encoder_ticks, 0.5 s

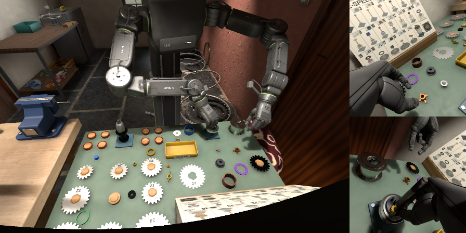R joints 57 26 -89 105 26 -61 69, 468 28 875, -5 12 -99, 92 38 0, 1, tips 13 32 104, 13 52 105, 5 38 53, -9 36 48, -18 35 43. L joints 79 44 -103 84 99 -29 10, 578 132 929, -17 -30 -94, -88 48 0, 11, tips 12 -22 105, 12 -56 106, 6 -36 63, -8 -34 55, -18 -33 50. Torso joints 790. Base. Camera 910 -321 1404, -70 27 -66, 36 93 0
2694,2349,1037,3240,2348,1355,2835,1,13,32,104,13,52,105,5,38,53,-9,36,48,-18,35,43,2949,2549,879,3008,3173,1719,2159,11,12,-22,105,12,-56,106,6,-36,63,-8,-34,55,-18,-33,50,790,0,0,2048

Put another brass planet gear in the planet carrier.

2637,2293,1072,3253,2238,1155,3039,0,13,40,102,14,45,103,5,38,53,-9,36,48,-18,35,43,2948,2549,879,3008,3172,1720,2159,11,12,-22,105,12,-56,106,5,-36,63,-8,-34,55,-18,-33,49,790,0,0,2048
